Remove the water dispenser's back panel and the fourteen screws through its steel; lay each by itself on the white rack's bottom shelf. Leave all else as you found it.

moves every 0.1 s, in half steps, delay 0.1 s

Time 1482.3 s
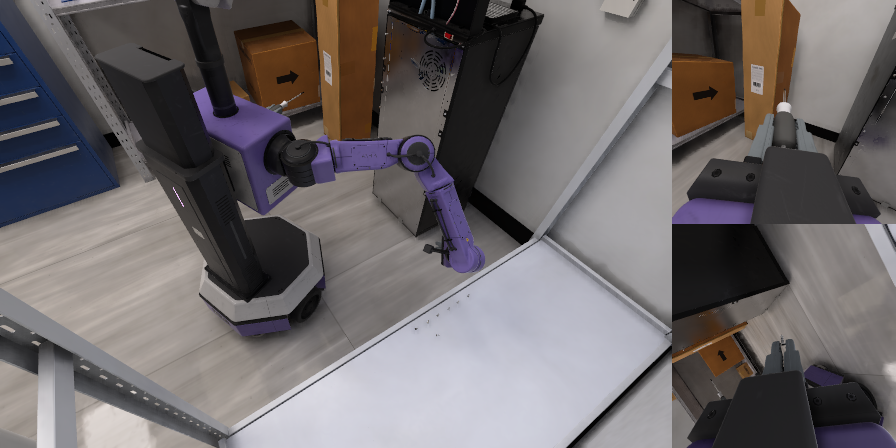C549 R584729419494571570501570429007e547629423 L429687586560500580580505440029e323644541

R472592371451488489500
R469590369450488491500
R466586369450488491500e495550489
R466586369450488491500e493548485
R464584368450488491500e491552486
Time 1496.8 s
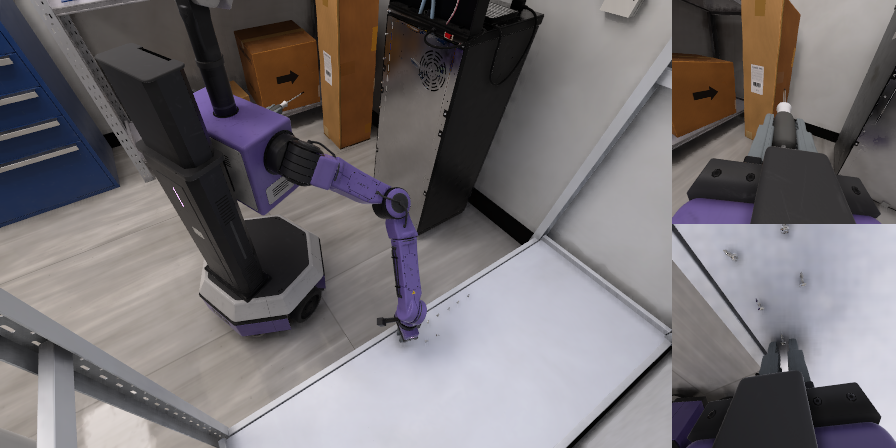C549 R551786363500600500523500403023e536670418 L429687586560500580580505440029e324644541

hold
R502492501
R502454504503500500500
R503412512504500501500
R507392542510502503500
R512396580518504503500
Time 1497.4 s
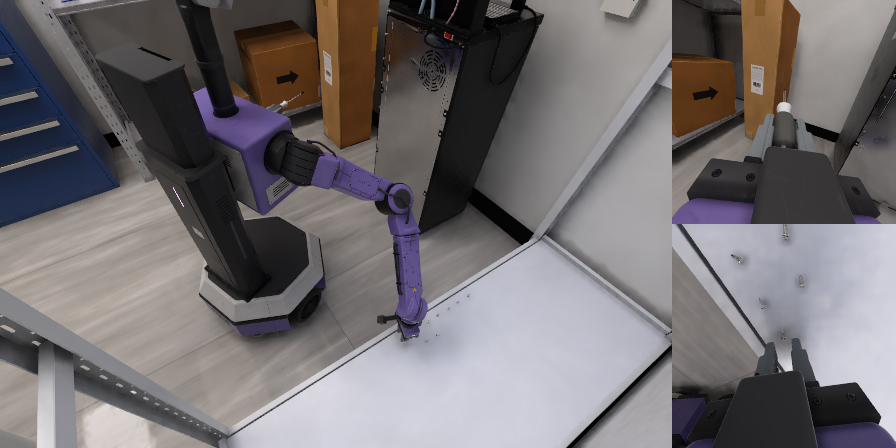C549 R552781364500600501523501403023e538666420 L429687586560500580580505440029e324644541

R517414613525506506500
R520428633530508507500
R523436642533508506500
R524440648533508506500e507428549
R525442651534508507500e503428544
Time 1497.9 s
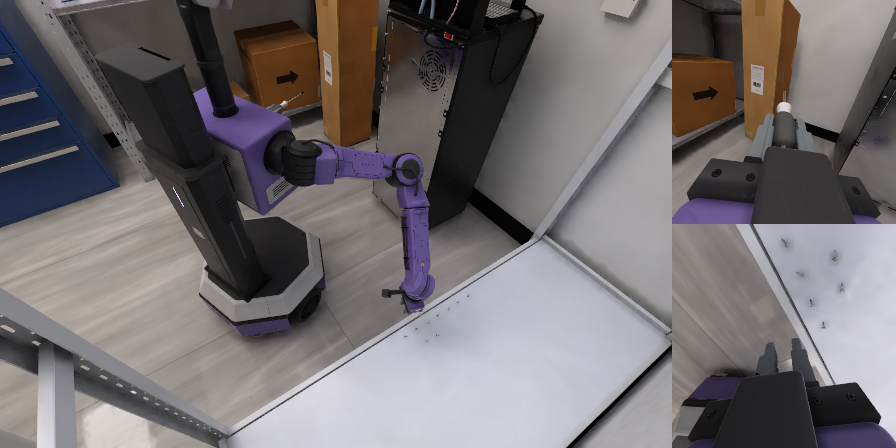C549 R555764384498599516519516403023e543648432 L429687586560500580580505440029e324644541

R525442651534508507500
R526440649534508507500
R526440649534508507500
R524440648535508506500
R523440650535508506500
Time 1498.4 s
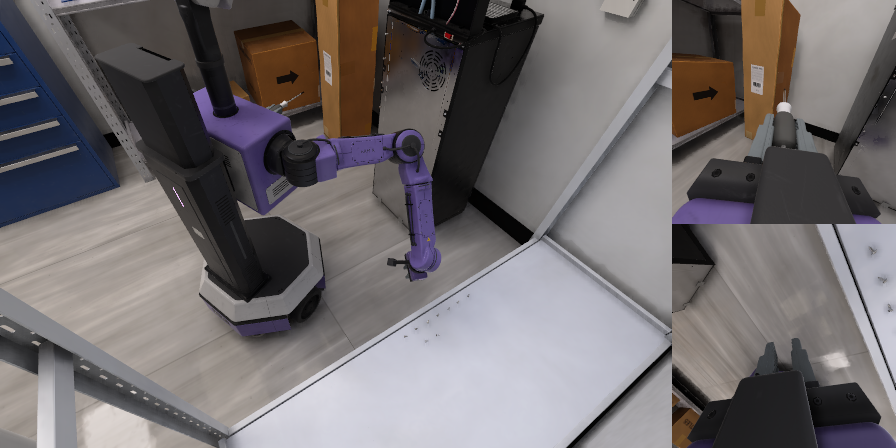C549 R559752413495593537513538408023e543635441 L429687586560500580580505440029e324644541

R521438648535508506500
R520434647534508507500
R519430644533508506500
R518428643533508506500
R513424643535508506500e484446516
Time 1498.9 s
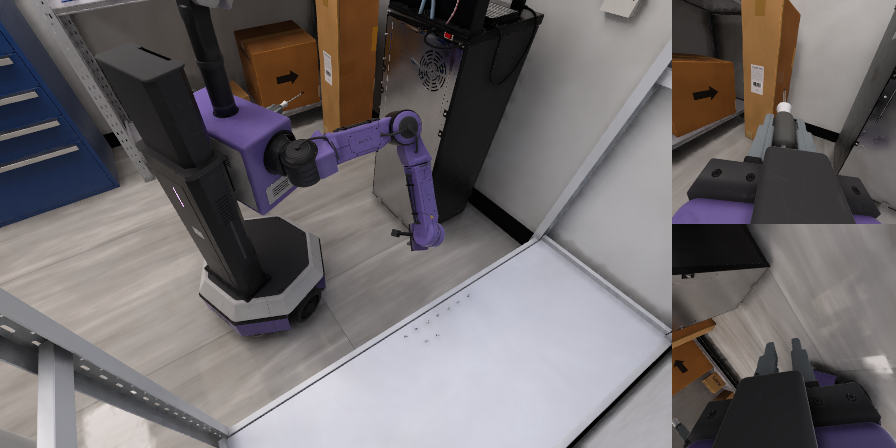C549 R564740442494582558506558419023e540624447 L429687586560500580580505440029e324644541

R510422640535508506500e483448513
R507418638535508506500e482448512
R503414636535508506500e480448510
R500412633534508507500
R499408632535508506500
